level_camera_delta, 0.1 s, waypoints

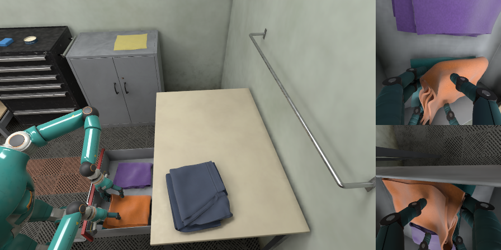R -372 1081 359, 36 92 15, -93 37 -7, 44, tips 0 -31 145, 12 30 147, -12 30 146. L -379 1080 471, 39 90 -19, 92 -38 8, 45, tips 0 32 145, 12 -30 147, -12 -30 147. Base. Camera 1802, 0 74 67, 100 0 0

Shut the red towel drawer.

R492490500500500504499t500499500i500500500m500501500 L492490498499500504499t500500500i500500500m500499500 B500500500
